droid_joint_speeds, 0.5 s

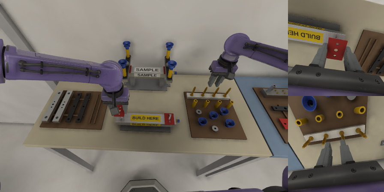R joints 120 52 47 82 -42 -90 52, 563 -374 969, 0 0 -100, 9 100 0, 24. L joints 130 24 48 112 -41 -69 79, 438 85 965, 0 0 -100, 9 100 0, 44. Torso joints 755. Base. Camera 124 -5 1463, 61 -3 -79, -5 -100 0

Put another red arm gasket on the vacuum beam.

[0.00, 0.00, 0.00, 0.00, 0.00, 0.00, 0.00, 0.74, 0.00, -0.01, 0.00, 0.00, -0.01, 0.01, 0.00, 0.64, 0.000, 0.000, 0.000, 0.000]
